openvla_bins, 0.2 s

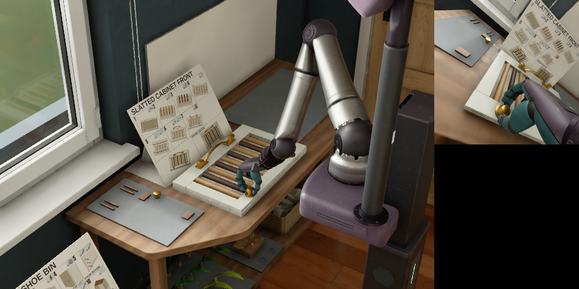R 106 146 2184, 1 83 55, -77 -35 54, 29, tips 15 25 124, 23 68 125, 6 69 125, -10 41 63, -21 39 58. Base. Camera 1382, -1 -83 -55

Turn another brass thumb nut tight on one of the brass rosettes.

128 129 127 127 57 80 58 128 129 128 128 124 128 128 125 128 128 127 131 128 128 129 128 128 128
